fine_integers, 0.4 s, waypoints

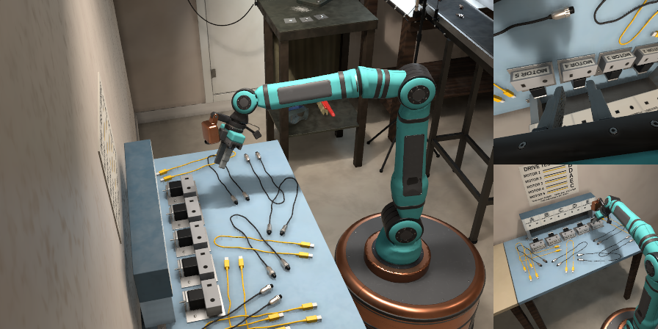R 726 -128 164, 50 22 -84, -13 98 18, 32. Base. Camera 1071 1379 1283, -22 -77 -59, -95 31 -4
72603,-12770,16430,-1095,25844,2776,3159,0,0,0

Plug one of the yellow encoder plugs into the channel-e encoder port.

80565,-26472,11135,-1713,24676,988,3159,-1,-2,-2
